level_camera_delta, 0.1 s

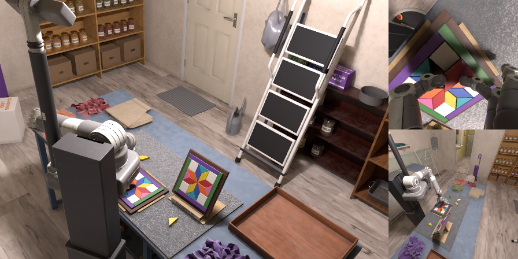R -268 1378 1477, 0 100 6, 2 -6 100, 27, tips 0 -28 158, 30 111 168, 0 23 160, -30 113 167. Base. Camera 1435, 3 57 82, 100 -6 0

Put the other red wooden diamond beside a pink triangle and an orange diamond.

R500504500500500500485t500501500i500501499m500496498r500505496 B500500500
